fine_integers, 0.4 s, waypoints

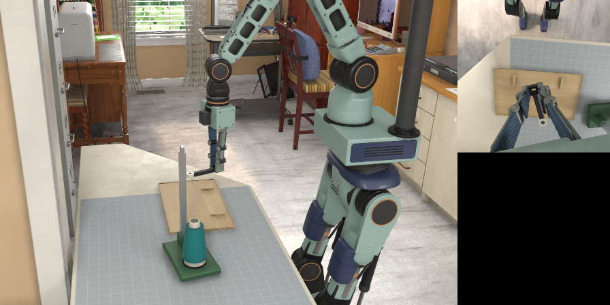R 440 41 123, 0 0 -100, -35 94 0, 19. Base. Camera 715 1489 791, -19 -90 -39, -98 20 2
44038,4099,12322,-5509,30886,-55,1917,0,0,0

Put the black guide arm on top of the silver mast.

46277,8900,23907,-12384,28842,-28,917,-20,-23,1
